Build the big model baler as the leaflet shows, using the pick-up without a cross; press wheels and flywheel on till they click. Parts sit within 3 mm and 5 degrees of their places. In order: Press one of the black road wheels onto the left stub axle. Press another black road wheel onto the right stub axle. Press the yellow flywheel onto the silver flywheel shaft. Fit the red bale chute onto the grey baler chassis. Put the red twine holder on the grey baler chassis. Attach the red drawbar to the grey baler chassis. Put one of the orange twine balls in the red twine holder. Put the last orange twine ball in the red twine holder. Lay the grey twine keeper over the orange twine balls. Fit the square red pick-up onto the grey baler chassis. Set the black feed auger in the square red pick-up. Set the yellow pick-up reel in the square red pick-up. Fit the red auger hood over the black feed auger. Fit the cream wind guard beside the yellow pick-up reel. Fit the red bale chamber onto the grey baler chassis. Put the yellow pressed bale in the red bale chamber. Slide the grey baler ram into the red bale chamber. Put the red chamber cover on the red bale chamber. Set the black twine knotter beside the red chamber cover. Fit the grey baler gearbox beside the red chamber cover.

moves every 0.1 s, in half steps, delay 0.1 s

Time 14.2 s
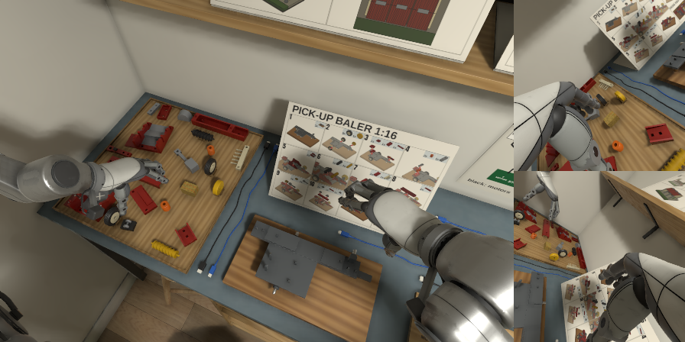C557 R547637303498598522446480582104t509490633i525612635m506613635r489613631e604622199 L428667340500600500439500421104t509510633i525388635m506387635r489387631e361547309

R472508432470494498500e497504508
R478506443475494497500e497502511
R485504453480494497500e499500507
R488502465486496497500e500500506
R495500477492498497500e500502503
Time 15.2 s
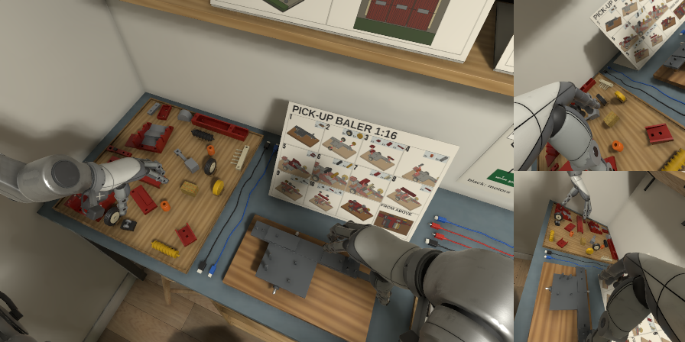C557 R541640287500600500442500581104t509490633i525612635m506613635r489613631e604622201 L428667340500600500439500421104t509510633i525388635m506387635r489387631e361547309

hold
hold
R500498494
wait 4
Li498500500m499509500r500503500
Li496500500m499532493r499526500
Li493500500m499556471r499558481
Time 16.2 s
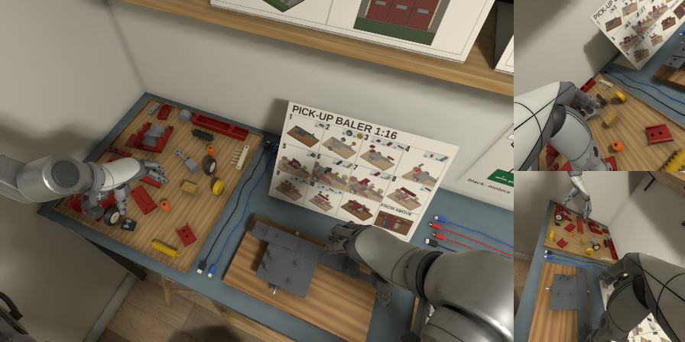C557 R541640286500600500442500581104t509490633i525612635m506613635r489613631e604622200 L428667340500600500439500421103t509510633i524388635m506393635r489389631e361547309

Li494500500m501550453r500562454
Lm502529455r501537446
Lr501512464
Lr501502487
Li499500500r501501494
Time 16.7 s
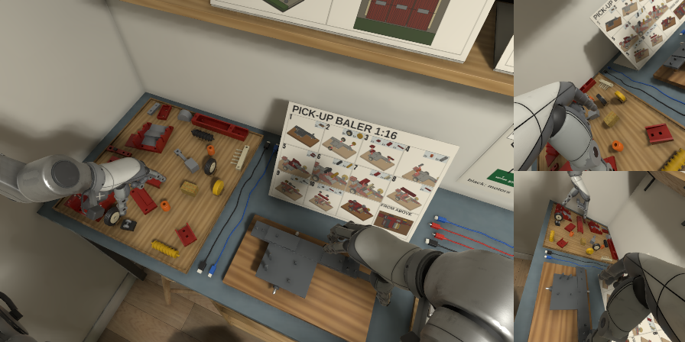C557 R541640286500600500442500581104t509490633i525612635m506613635r489613631e604622200 L428667340500600500439500421074t509510633i517388634m506452582r489457576e361547309

hold
hold
hold
hold
R501526496t500502501i500498501m500498500r500498500 L486498497500496500500t500496501i500505501
R501556496t501505501i500495501m500494500r500494500 L473502498500494500500t501493501i500509501
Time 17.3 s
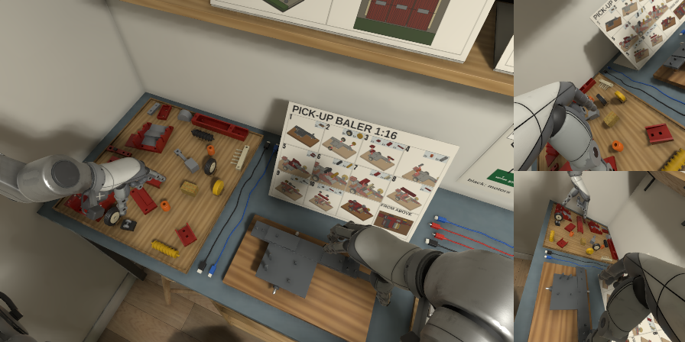C557 R541640287500600500442500581104t509490633i525612635m506613635r489613631e604623200 L427667340500600500439500421073t509510633i516388634m506453581r489457572e361546308

R500586497t501508500i500492500m500491500r500491500 L455512500500490500500t501490501i500511501
R500604497t502510500i500492499m500490500r500490500 L439524501500488500500t502490500i500510500
R500616497501500499500t502510500m500490500r500490500 L424536502500484500500t501491500i500505500
R499618496t502510500i500495499m500489500r500490500 L414546504500482500500t501492500i500504500
R500616497t502510500i500493500m500489500r500489500 L408554504500480503500t500497500i500504500
